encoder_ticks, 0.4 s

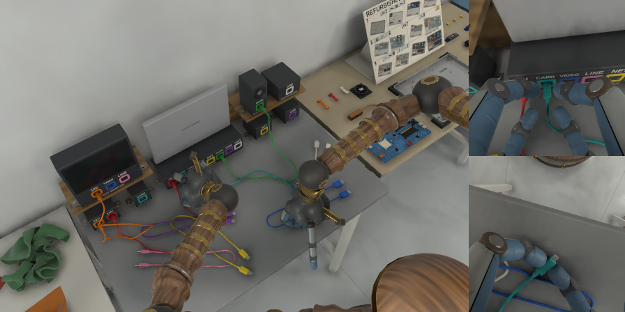R joints 24 69 -107 111 64 -82 32, 500 38 0, 0 0 -100, 49 87 0, 11, tips 0 -15 163, 146 0 157, 0 16 163, -146 0 157. L joints 56 71 -112 105 11 -56 -150, 825 272 66, 79 4 -62, 41 -78 47, 38, tips 0 26 179, 26 0 179, 0 -31 179, -26 0 179. Torso joints 351. Base. Camera 87 520 1184, 52 -31 -80, -56 -83 -5
2318,2832,828,3310,2774,1110,2408,11,0,-15,163,146,0,157,0,16,163,-146,0,157,2683,2856,772,3237,2170,1410,341,38,0,26,179,26,0,179,0,-31,179,-26,0,179,351,0,0,2048

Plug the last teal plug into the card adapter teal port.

2318,2832,827,3309,2774,1110,2408,0,0,-10,159,141,0,161,0,9,158,-141,0,162,2792,2838,802,3332,2205,1507,388,26,0,23,179,23,0,179,0,-23,179,-23,0,179,351,0,0,2048
